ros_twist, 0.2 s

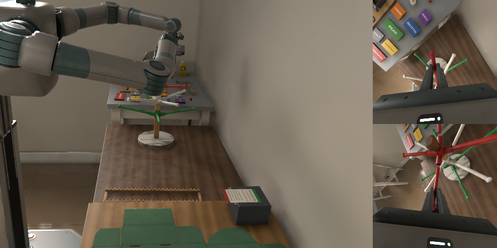R 474 279 331, -31 39 -86, 70 -52 -49, 11. L 602 504 333, 1 1 -100, 87 -50 0, 11. Base. Camera 439 -1296 803, 14 92 -38, 99 -12 8

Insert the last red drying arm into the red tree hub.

right_twist: {linear: {x: 0.008, y: 0.011, z: -0.001}, angular: {x: 0.00, y: 0.01, z: 0.04}}
right_gripper: {position: 0.000}
left_twist: {linear: {x: -0.009, y: -0.016, z: -0.003}, angular: {x: 0.00, y: 0.00, z: 0.00}}
left_gripper: {position: 0.000}
cmd_vel: {linear: {x: 0.000, y: 0.000}, angular: {z: 0.00}}
